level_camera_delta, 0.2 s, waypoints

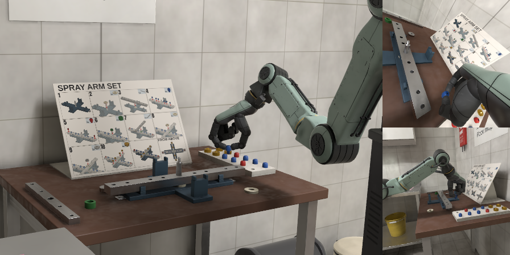R 127 406 1734, 1 100 -1, -93 1 36, 3, tips 22 40 128, 24 71 130, 8 53 77, -14 51 68. Base. Camera 487, 1 19 98, 100 -3 0

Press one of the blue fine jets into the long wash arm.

R412493457501517501497t501509496i501491496m500500500r500500500 B500500500
